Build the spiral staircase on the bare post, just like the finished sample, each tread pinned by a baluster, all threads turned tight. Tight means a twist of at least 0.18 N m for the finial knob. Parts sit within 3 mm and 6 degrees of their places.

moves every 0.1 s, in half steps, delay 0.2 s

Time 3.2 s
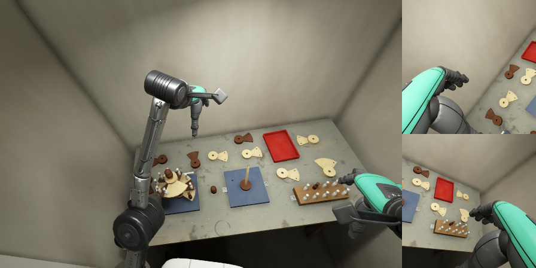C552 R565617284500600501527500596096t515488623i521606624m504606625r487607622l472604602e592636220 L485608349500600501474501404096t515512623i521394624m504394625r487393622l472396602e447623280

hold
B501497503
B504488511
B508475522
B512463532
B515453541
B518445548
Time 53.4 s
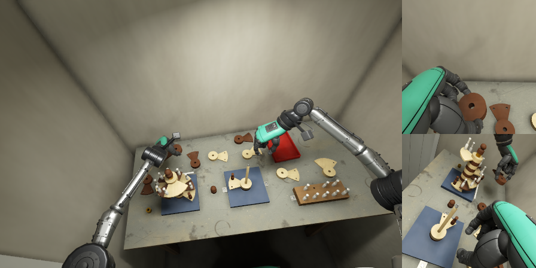C552 R542666350500599487400499497015t515526624i515567625m507543574r490541566l479539559e616642300 L451678369536591523553501415027t515481624i515424625m506456563r490458556l478458551e421626256

R580558464504470498500 L595454460500492500500
R576564462504472500500 L597464460500492500500t501478495i503522495e521464512
R575566460504474500500 L599468460498492498500
R575566460502474500500 L603474459498492498500
R573566462502474500500e544516461 L603480457498492500500
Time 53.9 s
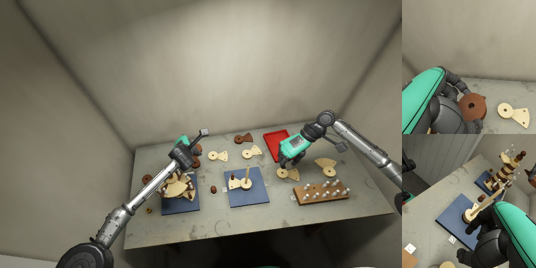C552 R564679342502600492405500470015t515526624i515567625m507543574r490541566l479539560e631650292 L475666360534591526560501420027t515481624i515424625m506455563r490457556l478458551e423619257

R566558467502476500500e540508462 L601482459500492500500
R558550470502480500500 L601482459500492500500
R541536478502486500500 L601482459498492500500e557464534
R526522487502490500500 L599482458498492500500e565462533
R515512494 L593484460500494500500e563468529
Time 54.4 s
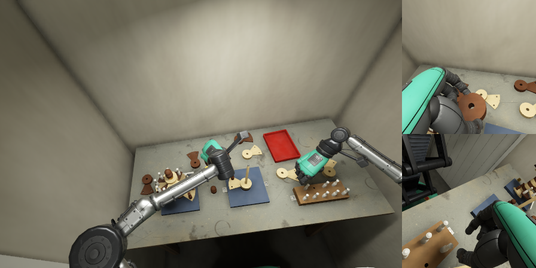C552 R582695333503600495413500451015t515526624i515567625m507543574r490541566l479539560e643654281 L502661349532591528566500425027t515481624i514424625m506455563r490457556l478458551e433611264

R506508497498498500500 L580490466500494500500e558478526
R502502498 L553502477e542488519
R500500500500500500500 L527514489
L508518497
L500510500
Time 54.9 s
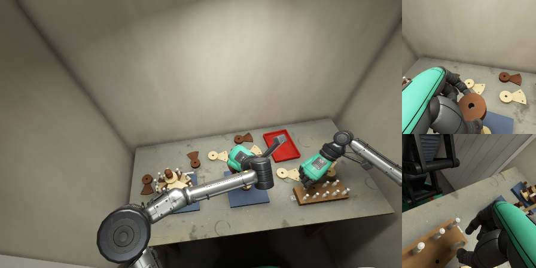C552 R585698331503600495415500448015t515526624i515567625m507543574r490541566l479539560e645654279 L522659340530591530570501428027t515481624i514424625m506455563r490457556l478458551e449603272

hold
hold
hold
R500514500t500502500 L504510498498502502500
R498530500t501508499i501494499m500500499r500500499l500500499 L504520496498504502500
R498540500t500502500i500499500m499500500r500499500l500501500 L504526496
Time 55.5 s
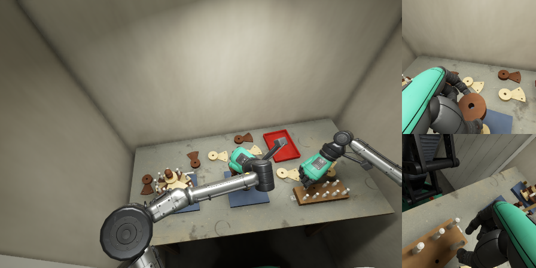C552 R585697332503600496415500448015t515526624i515567625m507543574r490541566l479539560e645654279 L523661340530591530570500428027t515481624i514424625m506455563r490457556l478458551e449604273

R500538500t500507498i500494499m500500499r500500499l500501499 L502528498500502500500
R500530500t499497501i499502501m500500501r499500500l500500501 L500528500
R500522498 L500528500
R500512500t500496501 L500536500e505508509
R500506500 L500548498e507512511
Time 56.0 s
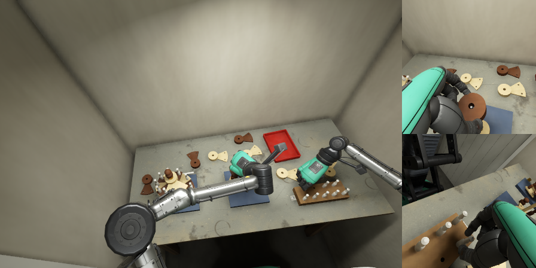C552 R585706332503600495415500448006t515532624i515563625m507543573r490540566l479539559e644657279 L523668340530591528568500427027t515481624i514424625m506455563r490457556l478458551e450607274

L502564498e508520515
Rr501500500 L502582500e510532521
L502586500e510538523
L502586500e516538524
L500584500e516538522
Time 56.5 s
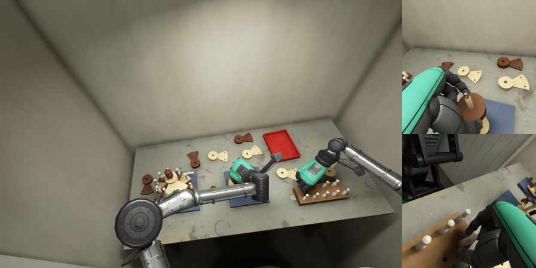C552 R585708332503600495415500448012t515528625i515566626m507543574r490540566l478539560e644658279 L523680340530591528568500427027t514481624i514424625m506455563r490457556l478458551e452611278

L500578500
L502562500e502544514
L500542502e499548512
L500522500e493532505
L500510500
